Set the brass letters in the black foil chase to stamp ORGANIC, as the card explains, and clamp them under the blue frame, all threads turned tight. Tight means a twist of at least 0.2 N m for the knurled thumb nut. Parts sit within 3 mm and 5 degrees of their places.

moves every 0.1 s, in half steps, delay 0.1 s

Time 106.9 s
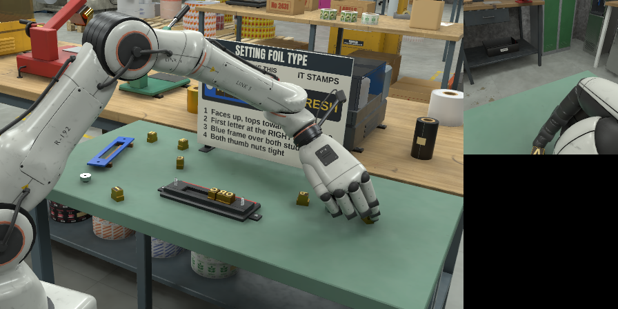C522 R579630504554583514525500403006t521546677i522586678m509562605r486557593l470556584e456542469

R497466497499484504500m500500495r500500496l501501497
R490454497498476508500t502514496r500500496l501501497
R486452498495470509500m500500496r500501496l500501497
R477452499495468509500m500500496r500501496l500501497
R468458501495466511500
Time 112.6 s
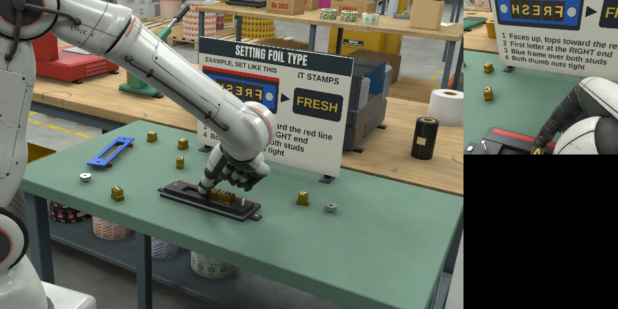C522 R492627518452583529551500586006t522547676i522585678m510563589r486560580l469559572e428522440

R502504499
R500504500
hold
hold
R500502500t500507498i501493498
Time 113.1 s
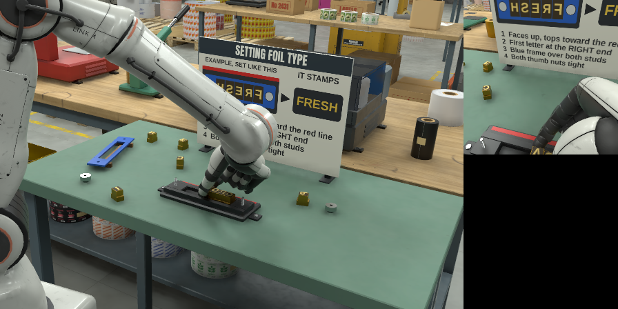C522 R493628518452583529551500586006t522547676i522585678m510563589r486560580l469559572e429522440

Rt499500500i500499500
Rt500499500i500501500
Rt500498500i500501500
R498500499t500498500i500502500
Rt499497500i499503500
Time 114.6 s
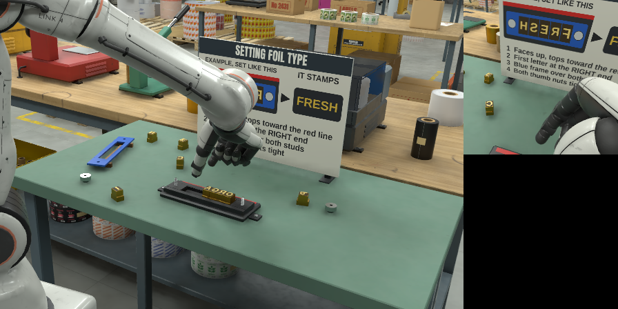C522 R489615525465589527553495585022t521536676i521597678m509561604r486557594l469556584e417520436

R437484590502502473500
R432494588503504476500
R428498580502504480500
R423498575502502486500
R420498565503502490500
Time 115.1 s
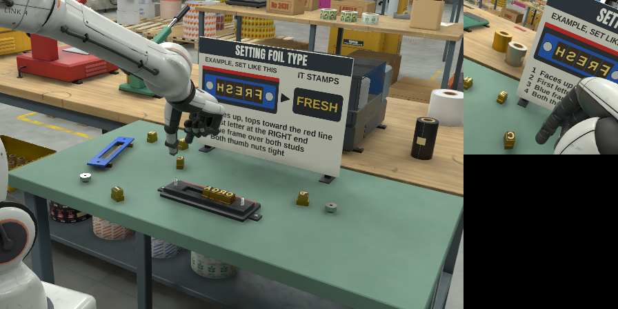C522 R472613548486595527552484584022t521536676i521597678m509561605r486557594l470556585e406519430

R422498556502500492500
R429498548499500496500
R439500542499500498500
R444498540498500499500
R447498538498500499500
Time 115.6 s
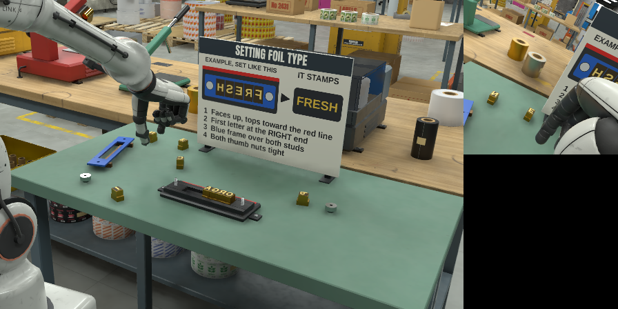C522 R454613562491596526552482584022t521536676i521597678m509561605r486557594l470556585e407519429

R446498546496498499500
R447500559494498500500
R460500578490500499500
R475500595487500496500
R496502603487500496500
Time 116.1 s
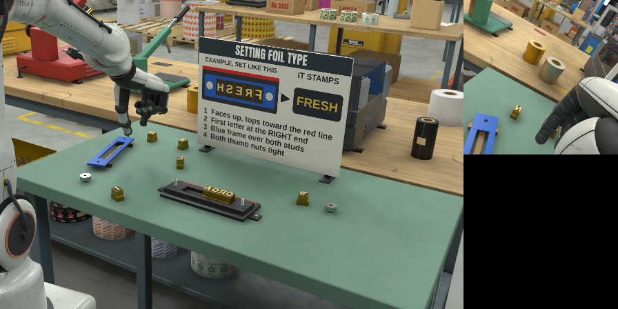C522 R442612579493598518551488585022t521536676i521597678m509561605r486557594l470556585e411520440

R514502605487500496500
R526504602487498494500
R523510595487498494500
R514520577490500493500
R506526556492500493500
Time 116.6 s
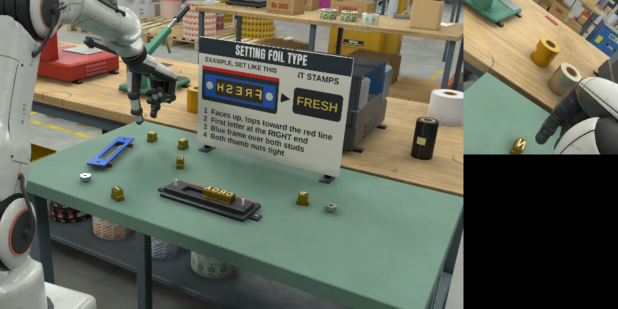C522 R446614604497600504550498586022t521536676i521597678m509561605r486557594l470556585e416528471

R501516530
R502504507
R501496496502500499500
hold
hold
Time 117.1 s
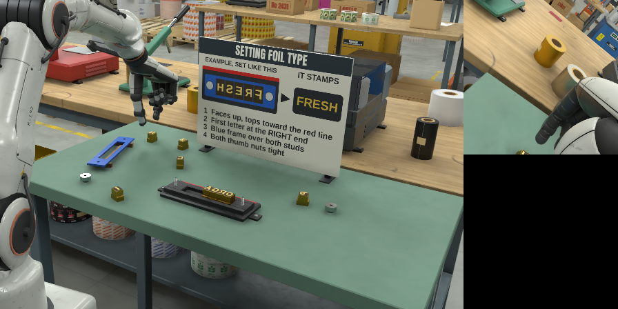C522 R447618612500600500550500586022t521536676i521597678m509561605r486557594l470556585e417534481

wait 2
R501496496
R503496497
hold
R501498496
hold
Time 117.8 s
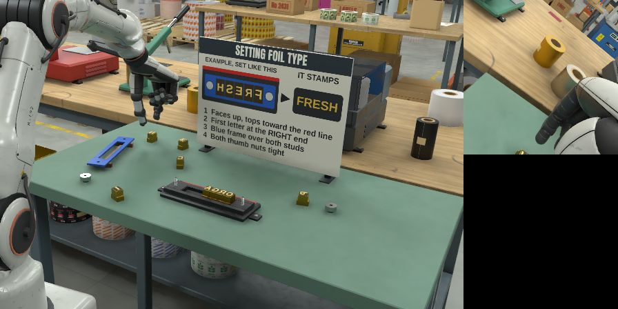C522 R447618612500600500550500586022t521536676i521597678m509561605r486557594l470556585e417534481

hold
R503514505
R505532510500498500500
R505544510
R505544506t500502500i500496500
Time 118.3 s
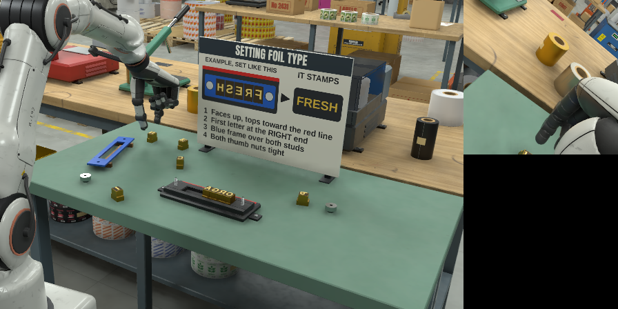C522 R448622613500600499550500587022t521536676i521597678m509561605r486557594l470556585e418535483

R501536502t500504500i500494500
R501526498t500504500i500494500
R501510498t500504500i500494500
Rt500504500i501494500
R501498498i501493500
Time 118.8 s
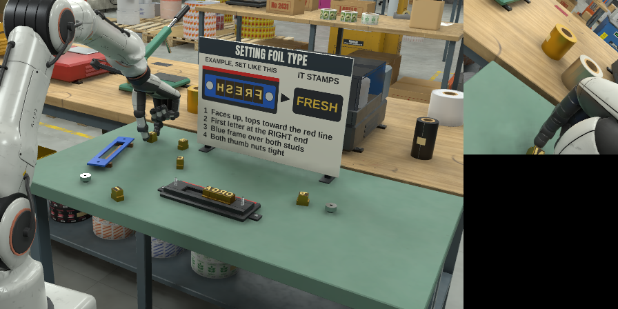C522 R448630614500600500550500587014t522540676i522591679m509561605r486557594l470556585e418537485

Rt500504500i501493500
Rt500504500i500499499
Rt500499500i500498499
Rt500504499i501492498m500500499r500500499l500500499
Rt501510497i502486496m500500495r500500496l500500496
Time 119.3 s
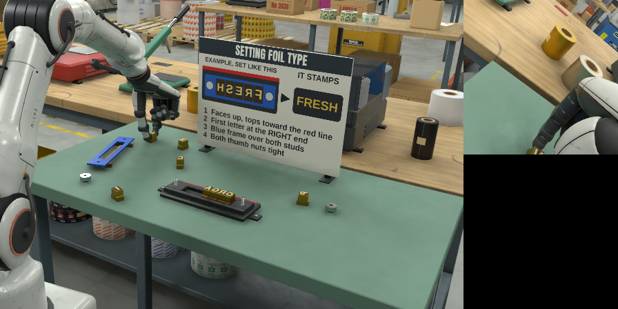C522 R448630614500600500550500587008t522544677i523585678m509561606r486557594l470556585e418537485

R501494496t501515496i502484495l501500496
R494476492502498499500m500500495r500500496l501501496
R486456483506498500500t501516496m500500495r500500496l501501496
R481438461509500498500r500500496
R484434437511500499500m500500496r500501496l500501497
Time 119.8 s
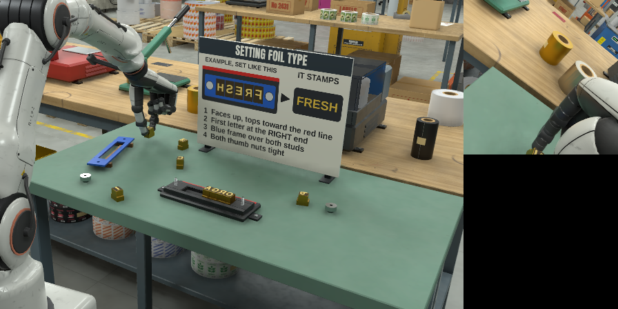C522 R446624612501600503549497587006t521544676i523582678m509562598r486557588l470557579e417535482

R496444415511500497500m500500496r500501496l500501497
R513462402511500497500
R527480395511500497500m500500496r499501496l500501497
R538490396509500497500m500500496l500501497
R547496399505500497500
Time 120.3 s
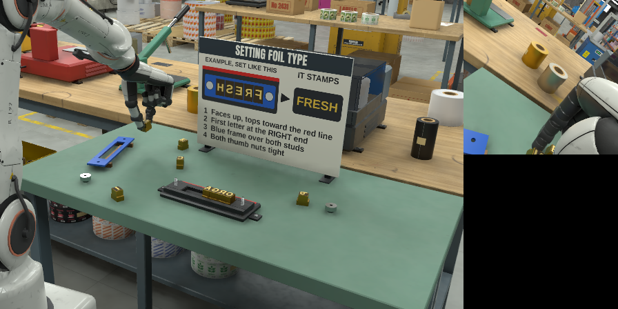C522 R448614588504599515548485586007t521544677i523582678m509562592r486558582l470559574e413522455

R554498404503502497500m500502498r500502498l500501499
R560500405499502496500
R559500407
R561498410494500498500m500500499r499502499
R562498414492500500500
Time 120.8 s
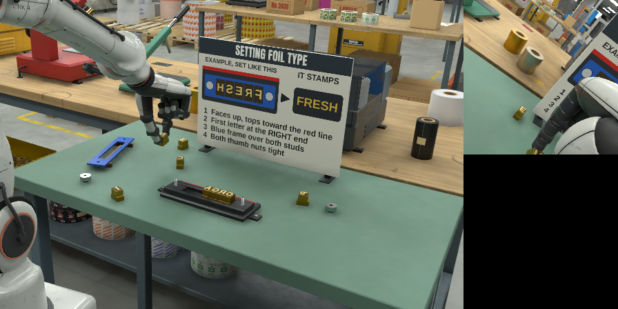C522 R461614565507598518548480585007t521544677i522582678m509564590r486560580l469560572e409519434

R562498414489500501500
R561498410487500500500
R559498409487500502500
R557500409486500504500
R554506412486500506500
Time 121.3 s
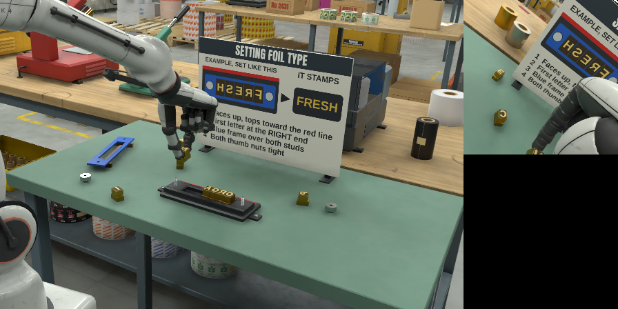C522 R478614538506599510548489587007t521544677i522582678m510564589r485561579l469560572e403520425

R545514420485500508500
R534522437488500507500
R523526459491500503500
R512518481493500502500
R504506495
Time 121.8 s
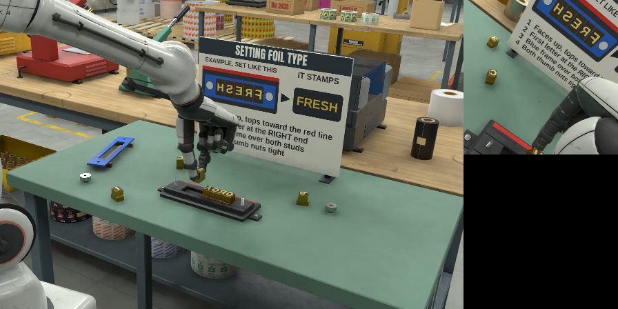C522 R487619521500600501548499587007t521544677i522582678m510564589r485561579l469560572e401520426

hold
hold
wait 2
R500500500
hold
R500500500
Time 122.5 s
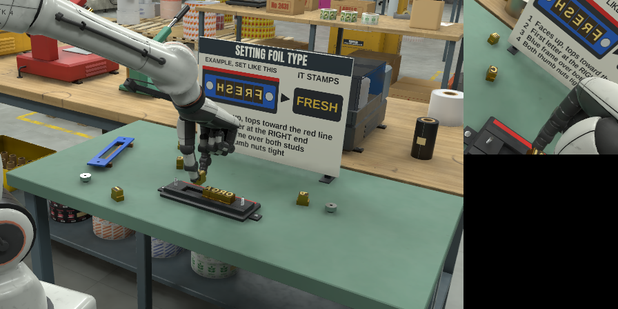C522 R487619521500600500548500587007t521544677i522582678m510564589r485561579l469560572e402520427

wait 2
R504500501500506500500
R508504502500510500500
R504510501
R500518500
R500520500
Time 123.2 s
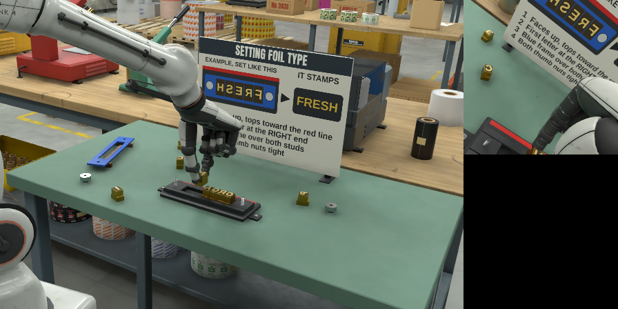C522 R488620521500600500552500585007t521544677i522582678m510564589r485561579l469560572e403520428

R501520498
R501516498
R500512500t502516495i502487496
R498510499
R499510498
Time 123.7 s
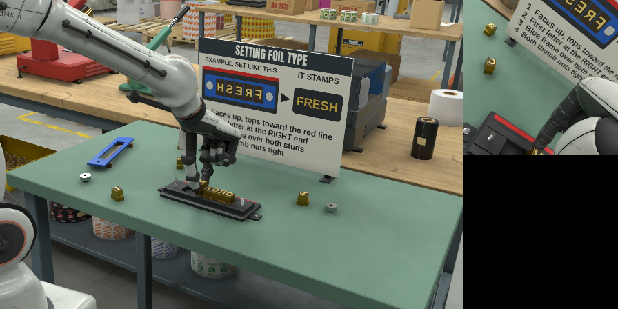C522 R488625521500600500552500585007t521544677i522582678m510564589r485561579l469560572e404520429

R503508497
R505506497
R502504499
hold
R500504500
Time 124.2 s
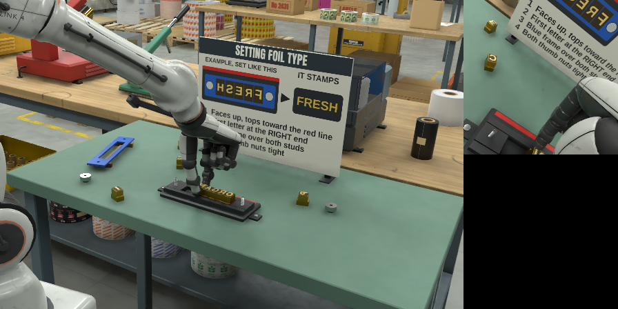C522 R488627521500600500552500585007t521545676i522583678m510564589r485561579l469560572e405519430

hold
hold
R500502500t501508498i501493498
Rt500501500i500499500
Rt500499500i500501500
Rt500499500i500502500
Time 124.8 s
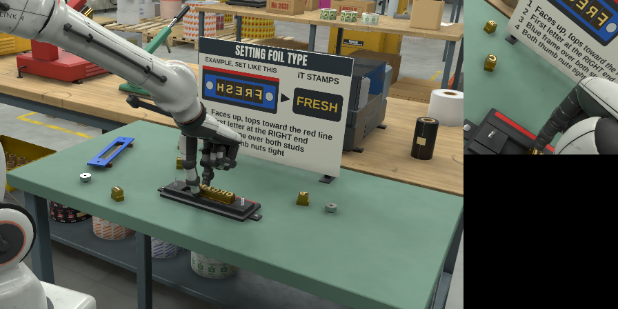C522 R488627521500600500552500585009t521543677i522582678m510564589r485561579l469560572e405519430

Rt500499500i499503500
Rt500498500i499504500
Rt500491500i499514500m500499506r500498505l501497503
Rt500489500i499517500l500498504
Ri499513500m499498511r500498510l501497508
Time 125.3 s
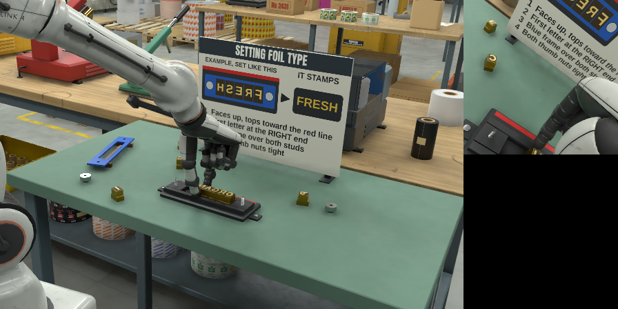C522 R488628521500600500552500585019t521537677i522592678m510563592r486559582l469558574e405519430

R501496498t500499500i499502500m499500506r500498507l500499505
R501486498t500504500i500497500m499501505r500500505
R500472500m500500503r500500503l501500502
R498460499t500503500m500500503r500500503l501500502
R500454500m500500503l501500502
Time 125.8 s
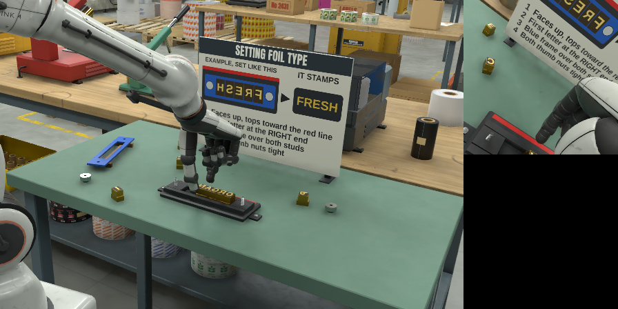C522 R488624521500600500552500585023t521535677i521598678m509562601r486558591l469556581e404520429

R500456500m500500503r500499502l500500502
R500466500m500500503
R500480500l501499502
hold
hold
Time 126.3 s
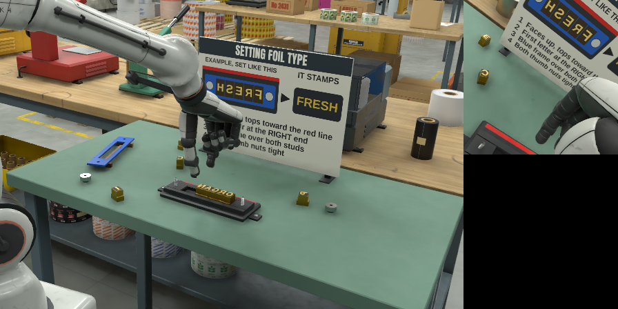C522 R488615521500600500552500585022t521536677i521598678m509562605r486557594l470555584e401520426

B499499500
B494492500
R501498498 B486480500
B477469500
B473464500
B474465500
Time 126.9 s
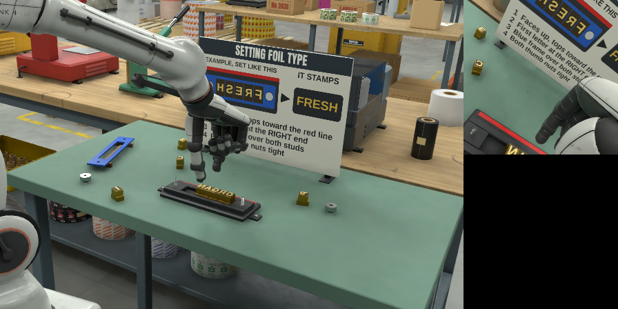C522 R494615513500600500552500585022t521536677i521598678m509562605r486557594l470555585e407520419

B481473500
B491487500
hold
hold
hold
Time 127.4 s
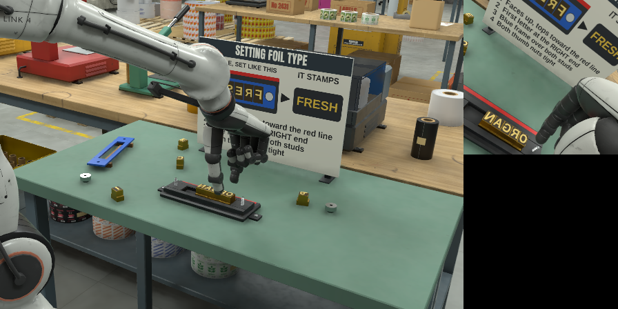C522 R501615501500600501552500585022t521536677i521597678m509562605r486557594l470555585e414520407

hold
hold
hold
R492494500502508501500
R483488501506516502500
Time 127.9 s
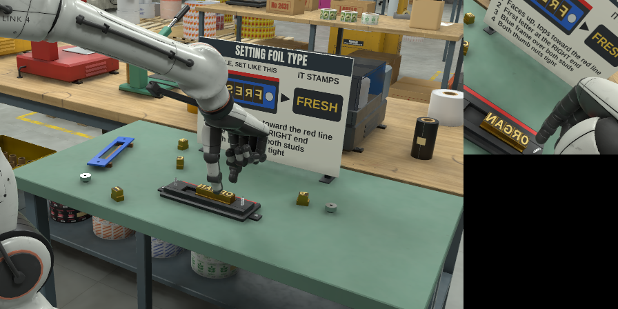C522 R501615502500600500553500585022t521536677i521597678m509562605r486557594l470555585e414520407

R472488502508522502500
R465492504508526502500
R463494504508526502500
R465496504510526503500
R465498504510526503500
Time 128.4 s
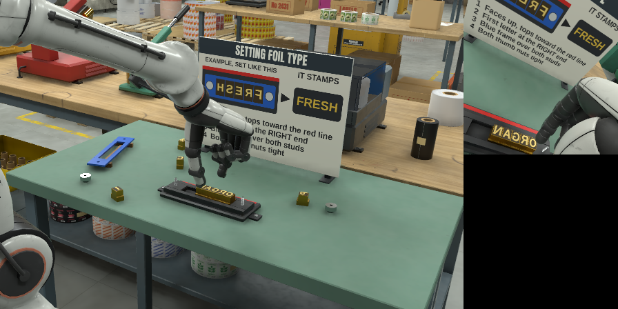C522 R494613503499600507569496572022t521536677i521597678m509562605r486557594l470555585e408522399

R465498504508524502500
R465498504508524502500
R465500504509524505500
R465500504509524505500
R465500506509526505500
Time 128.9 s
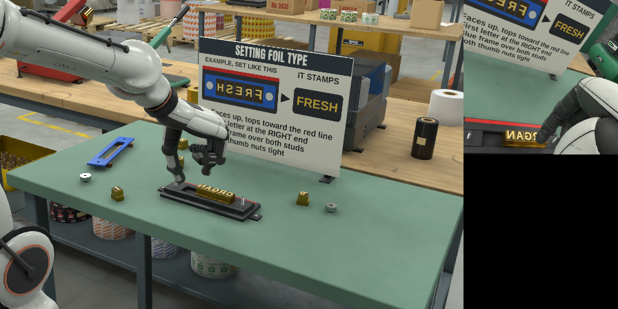C522 R484613504500598517585491551022t521536677i521597678m509562605r486557594l470555585e406524389

R461500505509528505500
R456500506511530505500
R452502506511532505500
R452504508510534507500
R452502508510534507500
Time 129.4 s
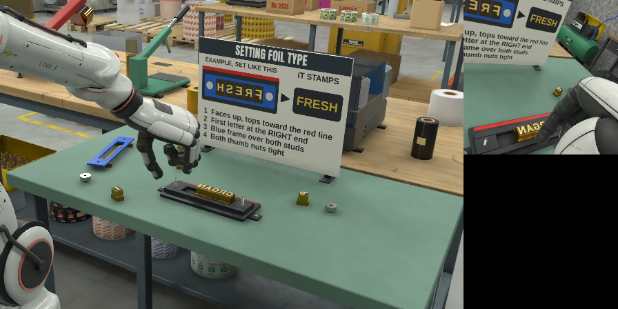C522 R472612507503596528597490524022t521536677i521597678m509562605r486557594l470555585e411526382

R450502508510534509500
R448504507510536509500
R450504508508536509500
R447504509508534509500
R447504509507534511500
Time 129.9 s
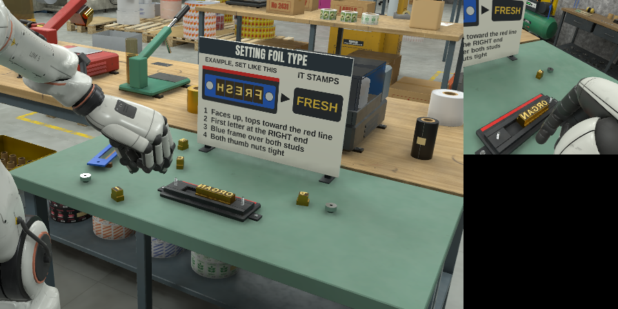C522 R461612509508593536600494492022t521536677i521597678m509562605r486557594l470555585e422524386

R447506509506536508500
R447508509506536508500
R445510508505536506500
R447510509505536504500
R447514509504536501500
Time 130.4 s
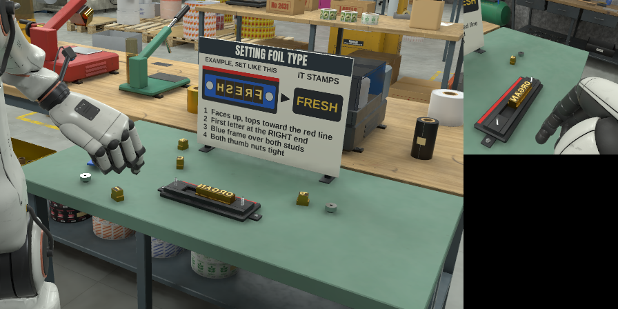C522 R445613512519590540590501456022t521536677i521597678m509562605r486557594l470555585e424520402

R450518508504536501500
R452524508502536499500
R458528508503534497500
R471530506504528495500
R483530501501524496500
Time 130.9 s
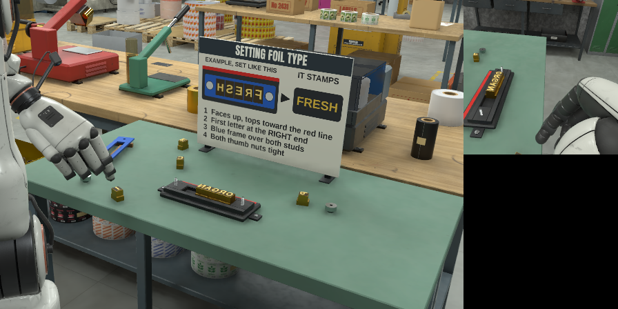C522 R434618514536586536570500429022t521536677i521597678m509562605r486557594l470555585e418520424

R494520500
R500506500499504502500
hold
hold
R511508503
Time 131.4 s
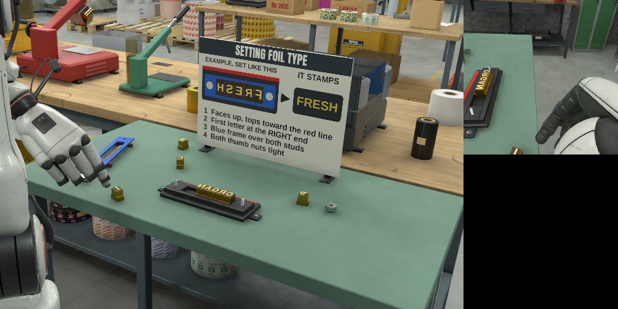C522 R432621514540586533564500423022t521536677i521597678m509562605r486557594l470555585e415521431

R523516507500498500500
R532520512
R536520511499498502500
R528522511
R520524510t500503500i500497500
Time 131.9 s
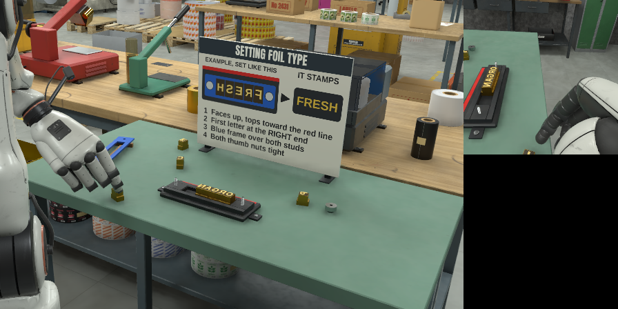C522 R439626517539586533565500424022t521536677i521597678m509562605r486557594l470555585e415522434

R512522508t500505500i500495500
R509516505i500495500
R506506502t500504500i500495500
Rt500504500i500495500
Rt500504500i500494500
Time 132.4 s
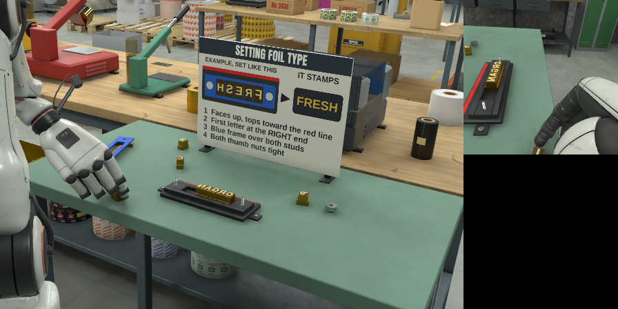C522 R442630519539586533565500424015t522541677i522592678m509562605r486557594l470555585e415523437

Rt500504500i500494500
Rt500504500i501494500
Rt500504500i500499500
Rt500502499i501496499
Rt500508498i501490497m500500497r500501497l500501497
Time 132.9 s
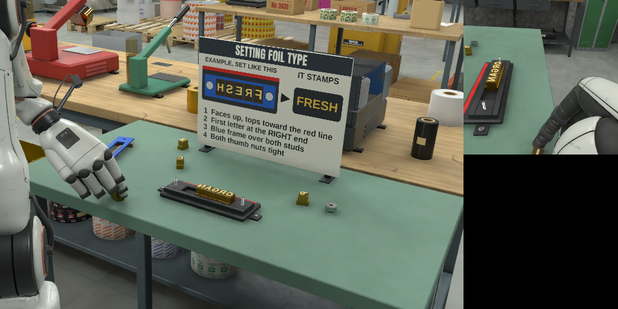C522 R442630519539586533565500424007t522546677i522587679m509562605r486557594l470555585e415523437

R501498498500498500500t501513496i502485495m500499495r500500496l501500496
R501488498502492501500t501515496i502485495r500500496l501501496
R503478497501486502500t501516495i502485495m500500495r500500496l501501496
R507470496501478504500m500500495r500500496
R511468497499472504500r500501496l500501497
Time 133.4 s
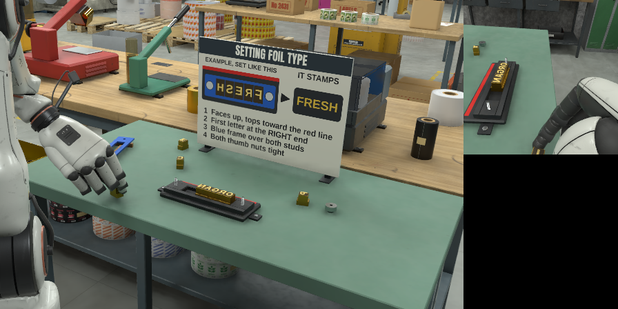C522 R441628519536586535569501428005t521546676i522584678m509562600r486557589l470556580e416522433

R514466496499466504500t502515496m500500496r500501496l500501497
R518466497499464504500m500500496r500501496l500501497
R524468497498464501500
R528470498498466499500m500500496r500501497l500501497
R529474500497466497500
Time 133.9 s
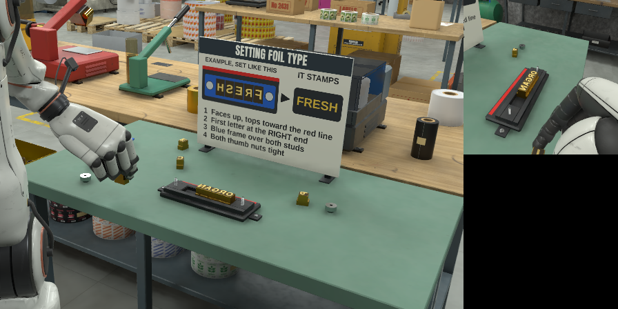C522 R445620519520588543588502453005t521546676i522584678m509562593r486558583l470558575e422519414

R534478500497466495500m500501497r499502498l500501498
R535482500497464495500
R537484501496466493500m500502498r499502498
R539488501497466491500
R539490503498466491500
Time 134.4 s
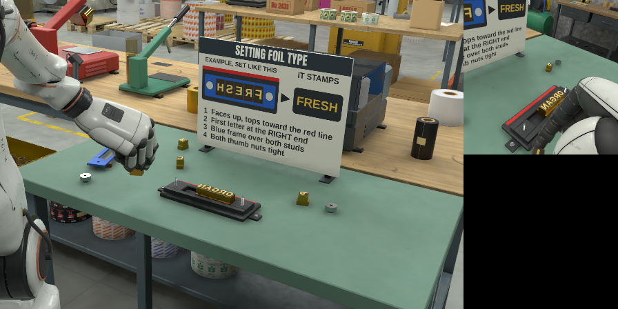C522 R453615520508590544599498486006t521547676i522584678m509563589r486560580l469559572e423521398

R539492501499466489500
R539494501499466489500
R539496501498466491500
R540498500500466494500
R537498501501468496500
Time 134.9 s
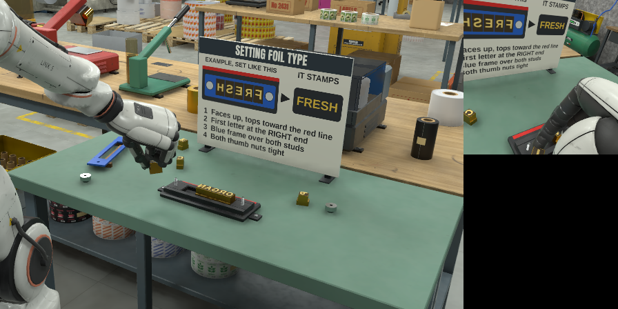C522 R464614521499591542597490523006t521546676i522584678m509564589r485560580l469559572e418523388

R535498500501470496500
R529498500501474498500
R525498499502480501500
R521498500502486501500
R518498501502488501500
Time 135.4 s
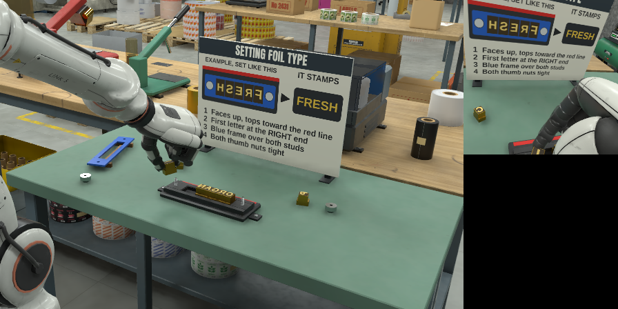C522 R470615521489591541588489547006t521547676i522584678m509564589r485560580l469559572e411524389

R515498500502490501500
R515498498502492501500
R513498498500490500500
R513500500500490500500
R513500500499490502500
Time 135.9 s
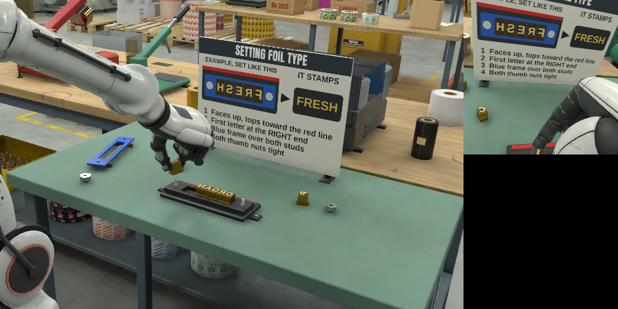C522 R474614521485591540583489556006t521547676i522584678m509564589r485560580l469559572e409523392

R513500500499490502500
R515500500501490502500
R515502500501488502500
R518502503501484504500
R520502502500480506500
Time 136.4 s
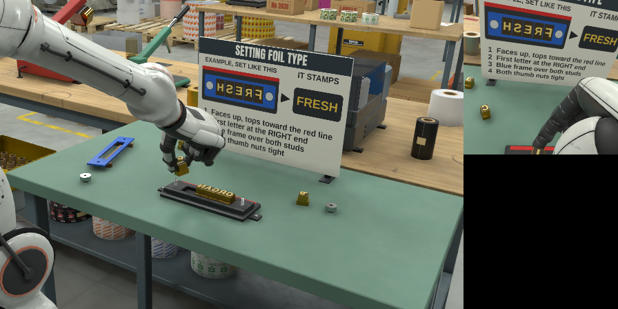C522 R477615521479590538576492564006t521547676i522584678m509564589r485560580l469559572e410522398

R527506502500474508500
R530508503500472508500
R530512505501470511500t503516496
R526514504501470511500
R518514501501476511500
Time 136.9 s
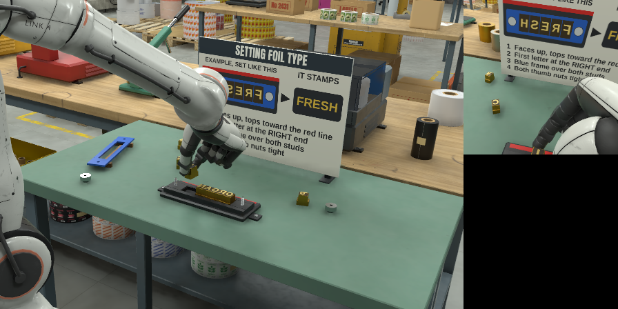C522 R483617522462588529558498581006t522547677i522584678m509564589r485560580l469559572e420519412

R510512501500482508500
R502508499
R501502498
hold
hold
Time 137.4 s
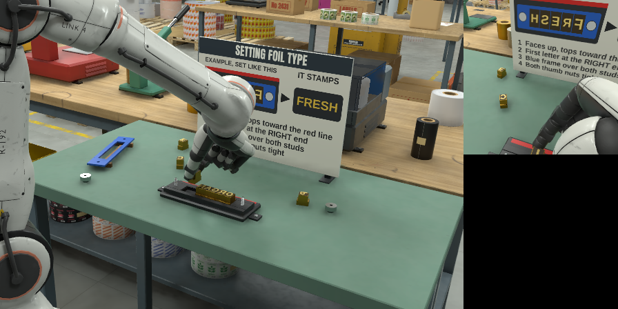C522 R484619522455586525549500587006t522547677i522584678m509564589r485560580l469559572e429520419

hold
hold
R498498499
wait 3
R500508500
R500518500500498500500
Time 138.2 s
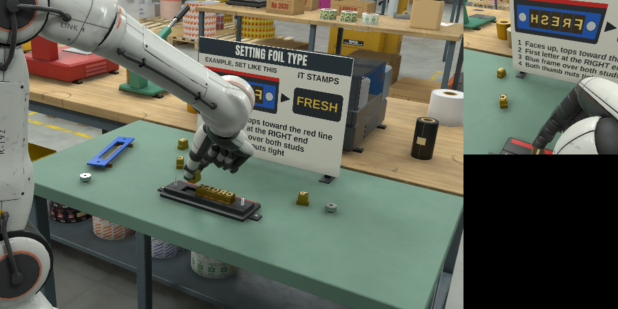C522 R484619522455586525549500587006t522547677i522584678m509564589r485560580l469559572e429520419

R498522499
R500518500
R500516500
R501512498
R499510498
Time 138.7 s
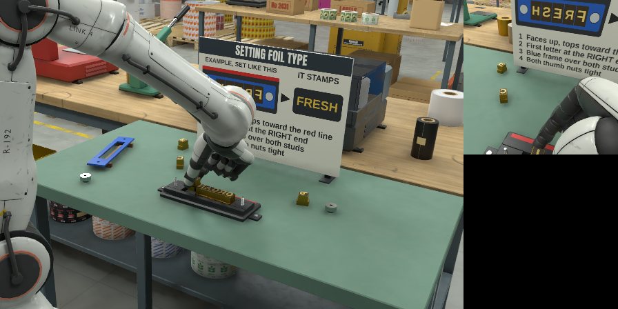C522 R484625523455586524548500588006t522547677i522584678m509564589r485560580l469559572e431520421

R501510498
R503508497
R503504497
R501502496
R501504498
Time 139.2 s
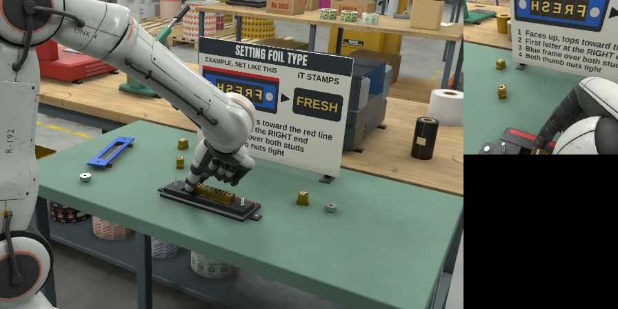C522 R485627522455586524548500588006t523547677i522584678m509564589r485560580l469559572e433520422

hold
hold
Rt500512497i502489497
R498500499t500504499i501496499
Rt500499500i500501500
